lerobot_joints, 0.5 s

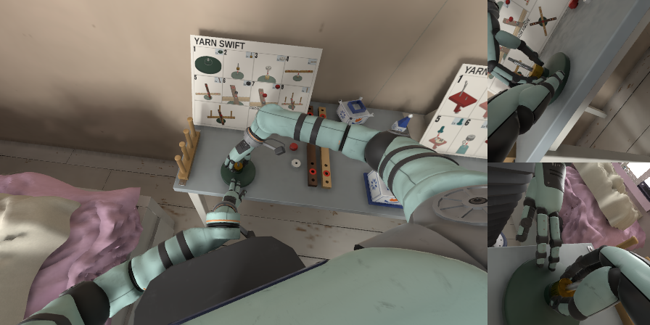R joints 39 42 -52 84 107 -69 -47, 431 -139 42, 0 -1 -100, -9 100 -1, 20, tips 14 25 104, 18 58 105, 3 57 105. L joints 26 8 -72 93 12 -86 76, 323 -70 0, 9 11 -99, -86 50 -2, 25, tips 46 -87 63, 23 -121 80, 4 -129 83. Torso joints 280. Base. Camera 110 -18 671, 46 -19 -87, -33 -94 4
{"right_j1.pos": 39.1, "right_j2.pos": 42.5, "right_j3.pos": -52.1, "right_j4.pos": 84.3, "right_j5.pos": 106.8, "right_j6.pos": -69.1, "right_j7.pos": -47.1, "right_grip.pos": 25, "right_thumb_x.pos": 14.2, "right_thumb_y.pos": 24.5, "right_thumb_z.pos": 104.1, "right_index_x.pos": 18.1, "right_index_y.pos": 57.6, "right_index_z.pos": 104.8, "right_middle_x.pos": 3.1, "right_middle_y.pos": 57.5, "right_middle_z.pos": 105.1, "left_j1.pos": 26.4, "left_j2.pos": 8.1, "left_j3.pos": -71.9, "left_j4.pos": 93.1, "left_j5.pos": 11.9, "left_j6.pos": -85.6, "left_j7.pos": 76.3, "left_grip.pos": 31, "left_thumb_x.pos": 46.1, "left_thumb_y.pos": -87.5, "left_thumb_z.pos": 62.7, "left_index_x.pos": 22.8, "left_index_y.pos": -120.9, "left_index_z.pos": 80.1, "left_middle_x.pos": 3.8, "left_middle_y.pos": -128.7, "left_middle_z.pos": 83.3, "t1.pos": 279.5, "forward.pos": 0.0, "left.pos": 0.0, "turn_left.pos": 0.0}

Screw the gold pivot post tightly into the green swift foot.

{"right_j1.pos": 21.3, "right_j2.pos": 38.6, "right_j3.pos": -42.4, "right_j4.pos": 104.9, "right_j5.pos": 44.6, "right_j6.pos": -62.4, "right_j7.pos": 35.5, "right_grip.pos": 7, "right_thumb_x.pos": 14.6, "right_thumb_y.pos": 42.5, "right_thumb_z.pos": 98.1, "right_index_x.pos": 17.2, "right_index_y.pos": 46.8, "right_index_z.pos": 101.8, "right_middle_x.pos": 3.6, "right_middle_y.pos": 51.7, "right_middle_z.pos": 103.2, "left_j1.pos": 26.6, "left_j2.pos": 7.9, "left_j3.pos": -71.7, "left_j4.pos": 92.5, "left_j5.pos": 13.2, "left_j6.pos": -85.8, "left_j7.pos": 75.5, "left_grip.pos": 27, "left_thumb_x.pos": 46.1, "left_thumb_y.pos": -87.5, "left_thumb_z.pos": 62.7, "left_index_x.pos": 21.8, "left_index_y.pos": -119.8, "left_index_z.pos": 81.5, "left_middle_x.pos": 6.6, "left_middle_y.pos": -122.8, "left_middle_z.pos": 89.2, "t1.pos": 279.6, "forward.pos": 0.1, "left.pos": 0.1, "turn_left.pos": 0.0}
